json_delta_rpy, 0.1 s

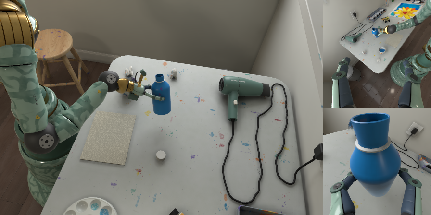R 370 -326 126, 79 -47 -39, -33 -86 39, 54, tips 0 -34 96, 0 31 97. L 359 99 416, 0 -81 -59, -97 14 -19, 83, tips 0 50 96, 0 -49 97. Camera 52 -788 787, 35 50 -79, 83 -55 2

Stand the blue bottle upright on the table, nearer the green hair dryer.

{"right": {"position": {"x": 16.7, "y": -17.2, "z": -1.8}, "rotation": {"roll": 3.4, "pitch": -1.3, "yaw": 0.2}, "grip": 0.47}, "left": {"position": {"x": 0.1, "y": -0.5, "z": 0.0}}}
